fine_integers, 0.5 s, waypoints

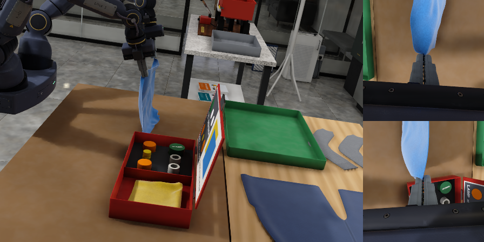R 577 -138 1094, 28 23 -93, 96 -1 29, 1. L 579 128 1093, 28 -24 -93, -96 0 -29, 2. Base. Camera 733 -1647 1573, 0 92 -39, 99 6 13
57723,-13780,109423,21295,21812,5689,122,57861,12844,109341,-21130,21985,-5728,152,0,0,0

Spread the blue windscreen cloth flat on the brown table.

49650,-13461,100352,20888,21121,4829,0,49794,12658,100384,-20769,21268,-4917,9,-4,13,0
